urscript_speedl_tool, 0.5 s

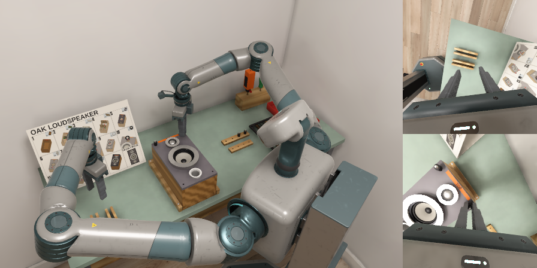R -61 1033 1133, 0 100 0, 25 0 97, 12. L -355 1003 780, 0 100 0, -80 0 60, 56. Base. Camera 1990, 1 68 74, 100 -2 0

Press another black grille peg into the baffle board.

speedl(in_tool([0.000, 0.000, -0.012, 0.00, -0.01, 0.00]), a=5) # right
rq_move(206) # right
speedl(in_tool([0.000, -0.001, -0.001, 0.00, 0.00, 0.00]), a=5) # left
rq_move(143) # left
set_base([0.000, 0.000, 0.000])
